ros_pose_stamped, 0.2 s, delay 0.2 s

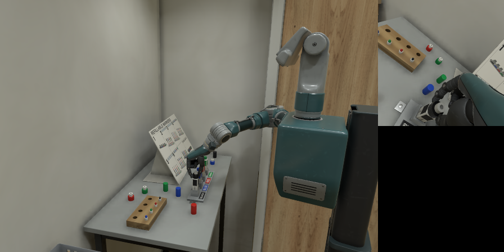R 485 -149 110, 0 0 -100, 97 25 0, 5, tips 5 32 125, 27 58 126, 7 45 70, -10 42 62, -21 41 56. Base. Camera 1 799 617, 46 -85 -26, -88 -48 1
pose: {position: {x: 0.4849, y: -0.1489, z: 0.1104}, orientation: {x: -0.611, y: -0.791, z: -0.001, w: 0.003}}
gripper: {position: 0.0048}
thumb: {thumb_x: 0.0052, thumb_y: 0.0318, thumb_z: 0.1248}
index: {index_x: 0.0271, index_y: 0.0585, index_z: 0.1259}
middle: {middle_x: 0.0067, middle_y: 0.0446, middle_z: 0.0697}
ring: {ring_x: -0.0096, ring_y: 0.0416, ring_z: 0.0616}
little: {little_x: -0.0214, little_y: 0.0407, little_z: 0.0555}
base: {forward: 0.0000, left: 0.0000, turn_left: 0.000}

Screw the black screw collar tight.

pose: {position: {x: 0.4840, y: -0.1488, z: 0.1099}, orientation: {x: -0.611, y: -0.791, z: 0.000, w: 0.003}}
gripper: {position: 0.0000}
thumb: {thumb_x: 0.0199, thumb_y: 0.0452, thumb_z: 0.1196}
index: {index_x: 0.0188, index_y: 0.0450, index_z: 0.1198}
middle: {middle_x: 0.0067, middle_y: 0.0446, middle_z: 0.0689}
ring: {ring_x: -0.0096, ring_y: 0.0416, ring_z: 0.0609}
little: {little_x: -0.0208, little_y: 0.0408, little_z: 0.0547}
base: {forward: 0.0000, left: -0.0001, turn_left: 0.000}
